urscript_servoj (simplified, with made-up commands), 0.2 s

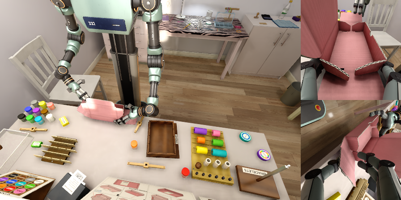R joints -29 16 107 62 -59 -80, 325 -153 75, 32 66 -68, 27 62 74, 32, tips 0 -26 146, 12 23 147, -12 23 147. L joints 1 7 61 74 -83 -28, 361 85 26, -2 -91 -41, -100 3 0, 115, tips 0 70 145, 12 -62 149, -12 -62 146. Torso joints 805. Base. Camera 905 373 817, -66 -10 -74, -16 99 1
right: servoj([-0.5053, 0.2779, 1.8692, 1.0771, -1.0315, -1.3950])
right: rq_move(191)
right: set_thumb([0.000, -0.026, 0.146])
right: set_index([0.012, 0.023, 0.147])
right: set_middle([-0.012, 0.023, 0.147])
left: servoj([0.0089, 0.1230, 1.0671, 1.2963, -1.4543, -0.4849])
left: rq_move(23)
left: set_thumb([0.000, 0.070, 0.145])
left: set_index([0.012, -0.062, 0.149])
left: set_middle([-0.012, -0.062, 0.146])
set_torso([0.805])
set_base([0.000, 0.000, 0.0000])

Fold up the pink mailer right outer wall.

right: servoj([-0.4250, 0.2502, 1.8831, 1.0745, -1.2098, -1.4423])
right: rq_move(197)
right: set_thumb([0.000, -0.023, 0.146])
left: servoj([0.0116, 0.1206, 1.0618, 1.2880, -1.4564, -0.4892])
left: rq_move(54)
left: set_thumb([0.000, 0.048, 0.150])
left: set_index([0.012, -0.044, 0.152])
left: set_middle([-0.012, -0.036, 0.148])
